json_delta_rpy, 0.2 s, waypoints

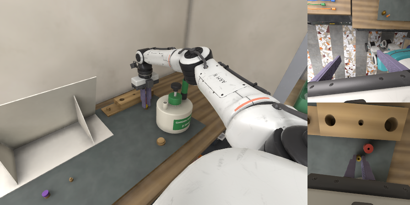R 558 -549 40, 0 0 -100, -25 -97 0, 18. L 230 340 371, 0 0 -100, 0 -100 0, 128. Base. Head -51 35. Camera 125 -69 504, 51 -64 -57, -78 -62 0

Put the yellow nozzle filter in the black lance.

{"right": {"position": {"x": -0.1, "y": -0.1, "z": 0.0}, "rotation": {"roll": 0.0, "pitch": -0.1, "yaw": 0.0}, "grip": 0.09}, "left": {"position": {"x": -0.2, "y": -0.3, "z": 0.2}}}
